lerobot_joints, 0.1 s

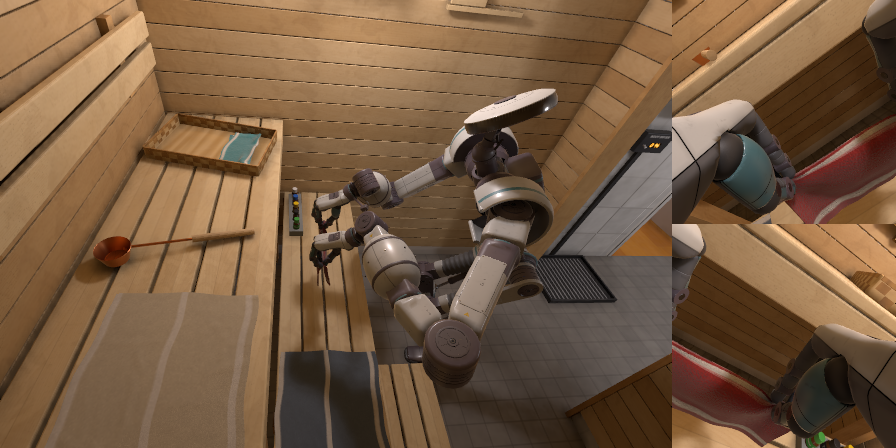R joints 66 15 -43 125 6 -103 42, 657 41 290, 14 2 -99, 98 12 14, 0, tips 21 41 153, 31 60 154, 6 59 154. L joints 109 67 -89 136 34 -78 83, 631 232 293, 13 2 -99, -98 -12 -13, 0, tips 21 -43 152, 28 -61 154, 6 -60 154. Torso joints 347. Base. Camera 592 1005 1230, 1 -72 -69, -99 -11 11
{"right_j1.pos": 66.2, "right_j2.pos": 14.6, "right_j3.pos": -43.1, "right_j4.pos": 125.4, "right_j5.pos": 6.2, "right_j6.pos": -103.1, "right_j7.pos": 41.7, "right_grip.pos": 0, "right_thumb_x.pos": 21.3, "right_thumb_y.pos": 40.7, "right_thumb_z.pos": 153.1, "right_index_x.pos": 31.2, "right_index_y.pos": 59.6, "right_index_z.pos": 153.9, "right_middle_x.pos": 5.7, "right_middle_y.pos": 59.5, "right_middle_z.pos": 154.1, "left_j1.pos": 108.9, "left_j2.pos": 66.6, "left_j3.pos": -88.8, "left_j4.pos": 136.3, "left_j5.pos": 33.6, "left_j6.pos": -78.2, "left_j7.pos": 83.5, "left_grip.pos": 0, "left_thumb_x.pos": 21.0, "left_thumb_y.pos": -42.6, "left_thumb_z.pos": 152.4, "left_index_x.pos": 28.4, "left_index_y.pos": -60.8, "left_index_z.pos": 154.2, "left_middle_x.pos": 6.3, "left_middle_y.pos": -59.8, "left_middle_z.pos": 154.5, "t1.pos": 347.4, "forward.pos": 0.0, "left.pos": 0.0, "turn_left.pos": 0.0}

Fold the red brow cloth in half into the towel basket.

{"right_j1.pos": 67.8, "right_j2.pos": 16.3, "right_j3.pos": -39.8, "right_j4.pos": 126.3, "right_j5.pos": 8.6, "right_j6.pos": -103.3, "right_j7.pos": 40.1, "right_grip.pos": 0, "right_thumb_x.pos": 23.2, "right_thumb_y.pos": 58.2, "right_thumb_z.pos": 147.7, "right_index_x.pos": 29.2, "right_index_y.pos": 48.7, "right_index_z.pos": 149.1, "right_middle_x.pos": 6.6, "right_middle_y.pos": 55.0, "right_middle_z.pos": 151.3, "left_j1.pos": 111.2, "left_j2.pos": 62.6, "left_j3.pos": -87.7, "left_j4.pos": 135.5, "left_j5.pos": 34.6, "left_j6.pos": -81.3, "left_j7.pos": 84.0, "left_grip.pos": 0, "left_thumb_x.pos": 22.8, "left_thumb_y.pos": -57.8, "left_thumb_z.pos": 147.5, "left_index_x.pos": 28.5, "left_index_y.pos": -49.1, "left_index_z.pos": 149.4, "left_middle_x.pos": 6.7, "left_middle_y.pos": -54.5, "left_middle_z.pos": 151.6, "t1.pos": 347.0, "forward.pos": 0.1, "left.pos": 0.0, "turn_left.pos": 0.0}
